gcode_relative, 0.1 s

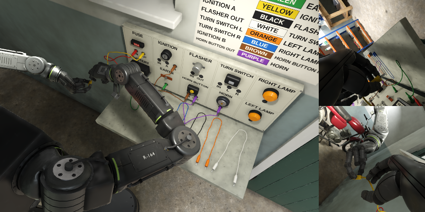R 439 57 221, 19 41 -89, -22 91 36, 22, tips 13 22 104, 20 56 106, 6 57 105, -9 34 55, -18 33 50. L 424 121 170, 77 -51 -39, 62 72 30, 7, tips 12 -28 104, 20 -47 106, 5 -47 105, -8 -36 47, -18 -35 43. Base. Camera 85 -420 868, 47 27 -84, 48 -88 -1

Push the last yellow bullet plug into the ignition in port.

T1 G91 G1 X-2.6 Y8.0 Z-1.9 A1.0 B1.3 C-0.5 S21.3
T2 G91 G1 X-0.3 Y0.2 Z-1.6 A0.0 B0.0 C0.0 S0.0
